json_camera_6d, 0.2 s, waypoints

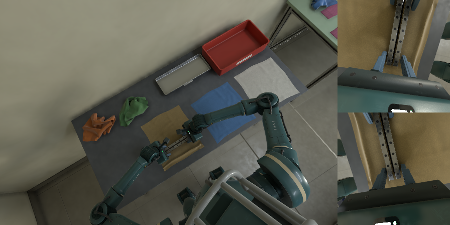R 101 141 1117, -21 46 86, -51 -80 31, 40. L -13 213 1104, 39 11 92, 51 81 -31, 40. Base. Camera 1133, -9 -30 -95
{"right": {"position": [0.101, 0.141, 1.117], "rotation": [-0.831, 0.377, -0.408, -0.513, -0.802, 0.306], "gripper": 0.040}, "left": {"position": [-0.013, 0.213, 1.104], "rotation": [0.772, -0.581, -0.257, 0.506, 0.807, -0.306], "gripper": 0.040}, "base": [0.000, 0.000, 0.000]}

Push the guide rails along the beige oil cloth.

{"right": {"position": [0.101, 0.141, 1.119], "rotation": [-0.831, 0.377, -0.409, -0.513, -0.803, 0.304], "gripper": 0.040}, "left": {"position": [-0.013, 0.214, 1.106], "rotation": [0.772, -0.581, -0.257, 0.506, 0.807, -0.305], "gripper": 0.040}, "base": [0.000, 0.000, 0.000]}
